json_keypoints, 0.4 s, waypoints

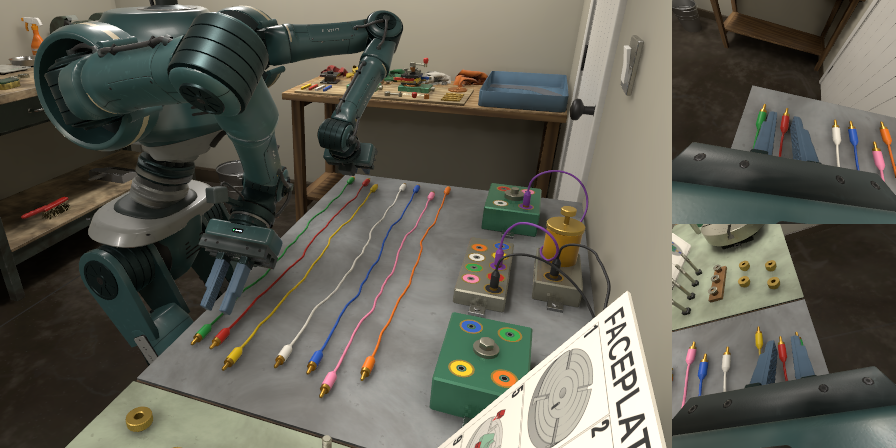R 271 -286 54, 0 -78 -62, -100 1 0, 21. L 279 336 52, 1 79 -61, 100 0 1, 21. Base. Camera 657 -809 484, -33 84 -44, 93 36 0
{"right": {"points": [271.1, -192.1, 128.4, 291.0, -286.2, 53.8, 250.0, -285.9, 53.8]}, "left": {"points": [278.2, 240.5, 124.9, 299.4, 335.5, 51.8, 258.4, 335.6, 51.6]}, "base": [0.0, 0.0, 0.000]}

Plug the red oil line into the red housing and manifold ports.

{"right": {"points": [280.7, -197.7, 88.1, 300.7, -291.9, 13.5, 259.7, -291.5, 13.4]}, "left": {"points": [283.3, 253.0, 85.5, 305.3, 347.8, 12.4, 264.3, 348.3, 12.2]}, "base": [0.2, 0.0, 0.000]}
